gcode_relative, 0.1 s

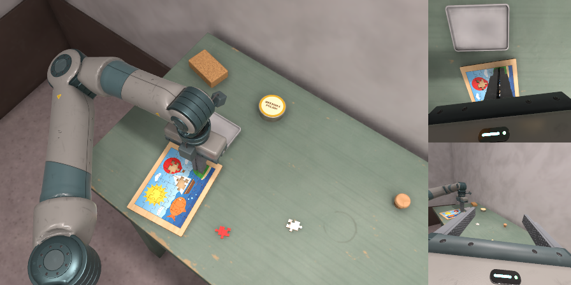R 659 -112 321, 6 100 -7, 100 -6 4, 128. L 342 476 19, 0 0 -100, 81 -59 0, 3. Camera 354 32 995, 3 46 -89, 99 -12 -3

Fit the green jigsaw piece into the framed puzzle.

T2 G91 G1 X0.0 Y0.0 Z0.0 A0.0 B0.0 C0.0 S6.6
